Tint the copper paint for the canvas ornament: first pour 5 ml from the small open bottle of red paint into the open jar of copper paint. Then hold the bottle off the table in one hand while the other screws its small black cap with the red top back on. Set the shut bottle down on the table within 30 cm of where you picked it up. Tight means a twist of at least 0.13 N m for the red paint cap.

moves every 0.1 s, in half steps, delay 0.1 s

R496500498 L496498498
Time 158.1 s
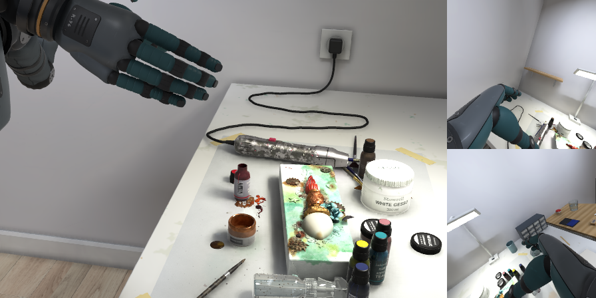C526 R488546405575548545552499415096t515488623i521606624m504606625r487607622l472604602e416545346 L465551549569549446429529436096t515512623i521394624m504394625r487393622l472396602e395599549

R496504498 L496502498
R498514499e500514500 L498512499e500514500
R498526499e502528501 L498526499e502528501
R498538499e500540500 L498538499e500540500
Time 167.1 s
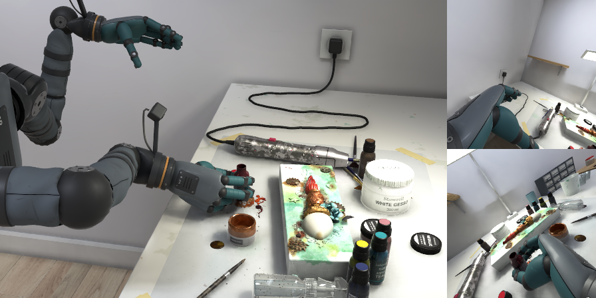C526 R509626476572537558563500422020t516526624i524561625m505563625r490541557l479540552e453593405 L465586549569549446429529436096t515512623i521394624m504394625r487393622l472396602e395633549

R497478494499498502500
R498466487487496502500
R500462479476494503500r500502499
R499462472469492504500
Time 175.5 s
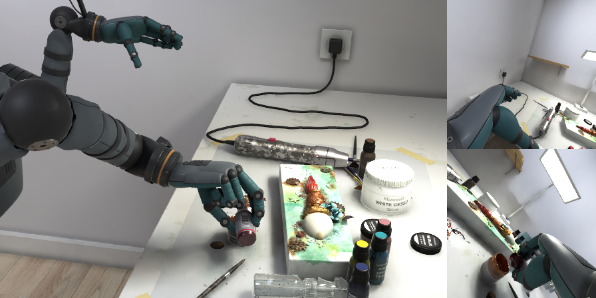C526 R509621435552578467582443497020t515526625i523560626m507562626r490543556l478541551e445561397 L465586549569549446429529436096t515512623i521394624m504394625r487393622l472396602e395633549

hold
hold
hold
hold
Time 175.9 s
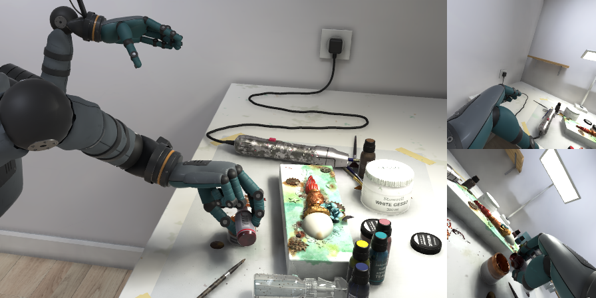C526 R509621435552578467582443497020t515526625i523560626m507562626r490543556l478541551e445561397 L465586549569549446429529436096t515512623i521394624m504394625r487393622l472396602e395633549

hold
hold
hold
hold
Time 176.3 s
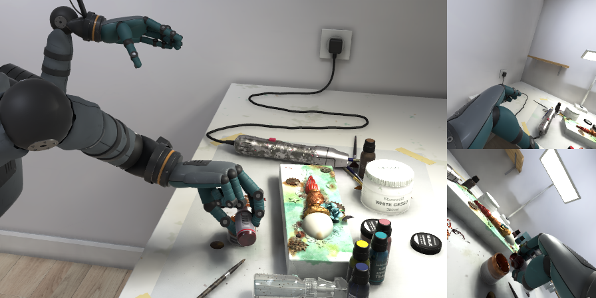C526 R509621435552578467582443497020t515526625i523560626m507562626r490543556l478541551e445561397 L465586549569549446429529436096t515512623i521394624m504394625r487393622l472396602e395633549

hold
hold
hold
hold
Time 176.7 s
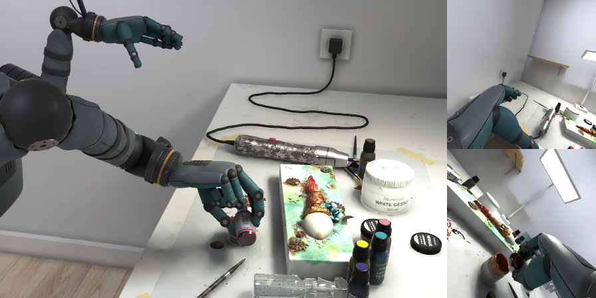C526 R509621435552578467582443497020t515526625i523560626m507562626r490543556l478541551e445561397 L465586549569549446429529436096t515512623i521394624m504394625r487393622l472396602e395633549

hold
Li501500500r500511501l500502501
Li502500500m501500500r500542494l502524507
Li502500500m502500500r502563467l506554496
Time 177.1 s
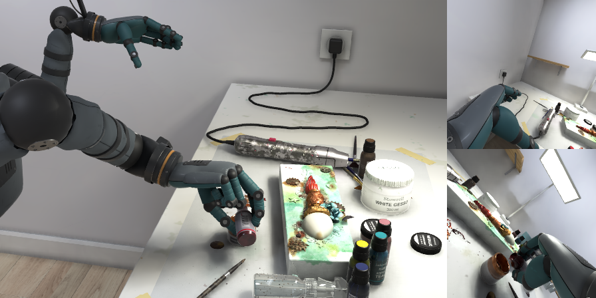C526 R509621435552578467582443497020t515526625i523560626m507562626r490543556l478541551e445561397 L465586549569549446429529436096t515512623i521394624m504394625r487396622l472396603e395633549

Lr503549448l507560468
Ll505537455
Ll501510466
Ll500500486
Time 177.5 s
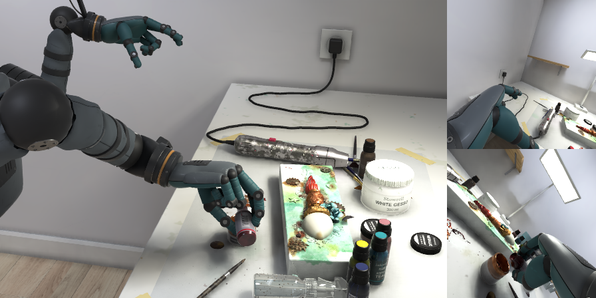C526 R509621435552578467582443497020t515526625i523560626m507562626r490543556l478541551e445561397 L465586549569549446429529436096t515512623i523394624m506394625r490460574l479462576e395633549

Lr500500498l500498495
Lr500499496l500499497
hold
Lr500500498
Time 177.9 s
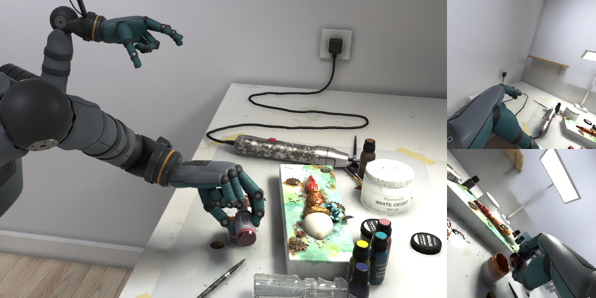C526 R509621435552578467582443497020t515526625i523560626m507562626r490543556l478541551e445561397 L465586549569549446429529436096t515512623i523394624m506394625r490460569l478461561e395633549

Lr500500499
L499498497t500498500i500505501m500502500
R498498499503500499500 L506498489502502501500t500493501i500510501m500507500
R499498497509502500500 L515500476505502503500t500488501i501514501m500512500
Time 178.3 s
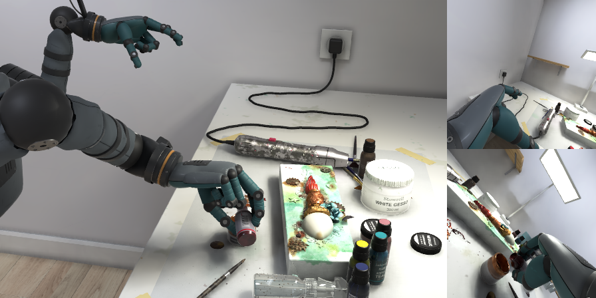C526 R509621435552578467582443497020t515526625i523560626m507562626r490543556l478541551e445561397 L465586549569549446429529436096t515512623i523396625m506394625r490460566l478461560e395633549

R498496495520502501500 L531502455510504507500t500486501i501512500m500512500
R498492495530500503500 L546504434514508512500t500488500i500511500m500512500
R498488495535500503500 L555508423519510515500t500489500i500510500m500512500
R498486495538500502500 L558512417521510516500t500494500i500504500m500510500
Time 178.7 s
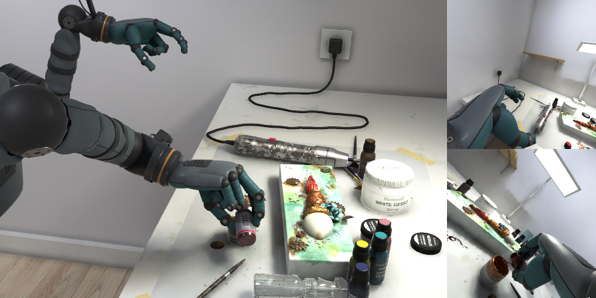C526 R509621435551583478583445488020t515526625i523560626m507562626r490543556l478541551e444561392 L472587540564557447425529441070t515496625i524413626m506409625r490460566l478461560e397630552

R497480496537502499500 L558514417522512514500t500495500i500503500m500505500
R496472500536504496500 L558516417523512517500m501500500
R491468509535506494500 L558518420525512518500t500491499i500505499m500503499r500500498l501500498
R484466517536508492500 L557522422525514518500t500498500i500501500m500501500r500501500l501500500
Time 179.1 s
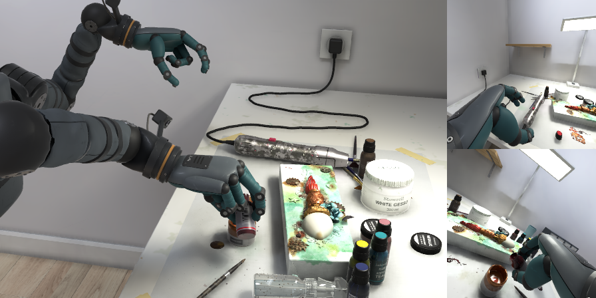C526 R509617435551586501583451472020t515526625i523560626m507562626r490543556l478541551e442562382 L485591522551573453416528453056t515489624i524418626m506418625r490460566l478461560e404615560

R479470527534510491500 L553526426524514519500m500501500
R477474535534510491500 L550528431525514520500r500500501
R473484542534510491500 L544532439526514519500
R469490545535510489500 L539536444526514519500t500501500
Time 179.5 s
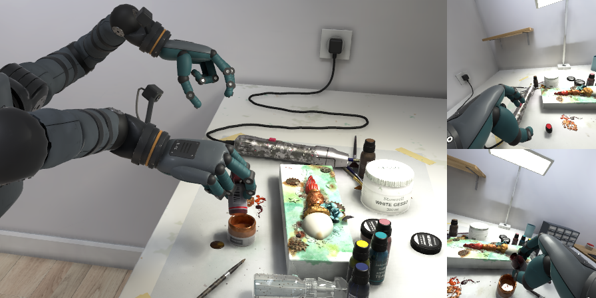C526 R506610442557580519577456454020t515526625i523560626m507562626r490543556l478541551e442563382 L496598507534587464408522467052t515486624i524419626m506419625r490460566l479461560e418593562

R467496548535510489500 L534538453525512518500
R470502548536510492500 L531540458525512518500e561444462
R471510546536510492500 L525544466526514519500e557458460
R474516541534510491500 L519548469525514520500e553466460
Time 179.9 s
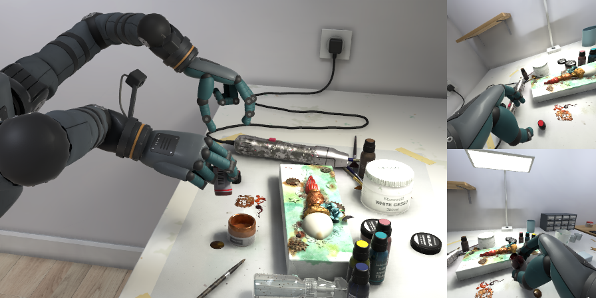C526 R499609453565568535570465437020t515526625i523560626m507562626r490543556l478541551e446568388 L504607497517596480403513480053t515487624i524419626m506419625r490460566l479461560e432576555

R478518533532508490500 L512546477523512517500
R483518523529508493500e512524529 L508542486519512515500
R489516512521506495500e506510523 L504534493513508509500
R493510505514502496500e501500514 L500524496507504504500
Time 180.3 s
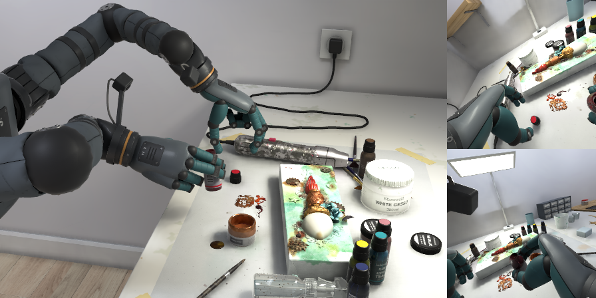C526 R495612461571554545563478426020t515526625i523560626m507562626r490543556l478541551e450574396 L507618492502600497400502492053t515487624i524419626m506419625r490460566l479461560e441570547

R496506500 L497514496
hold
hold
R498498499500502500500
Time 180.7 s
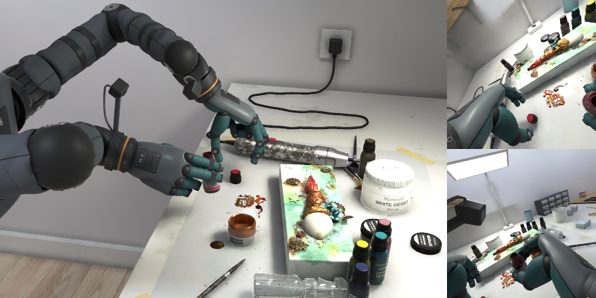C526 R495614462573549547562481424020t515526625i523560626m507562626r490543556l478541551e450574398 L507622492500600500400500494053t515487624i524419626m506419625r490460566l479461560e443570546

hold
R498498499500500500500
hold
L498498499
